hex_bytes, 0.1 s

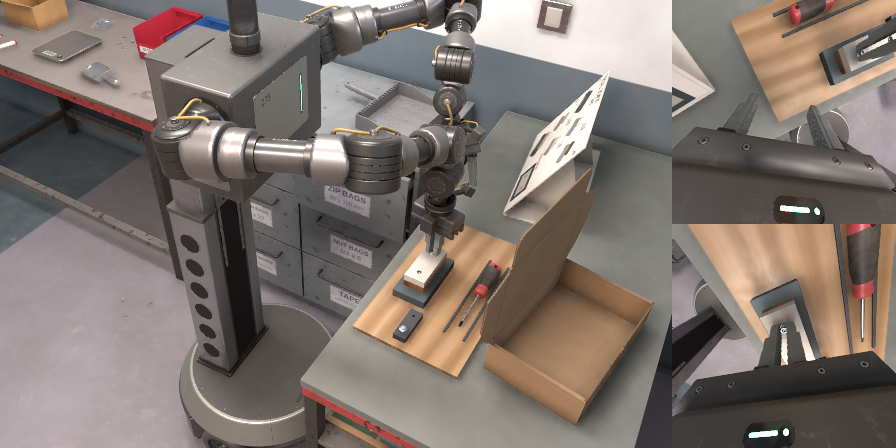R 225 1025 1082, 0 100 0, 74 0 -67, 9. L 300 969 1248, 15 90 -40, -93 0 -36, 68. Base. Camera 1114, 0 66 75, 100 0 0

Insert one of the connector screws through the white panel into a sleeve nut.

8008008007FF7FFA88EDC800800800800800800626800800800
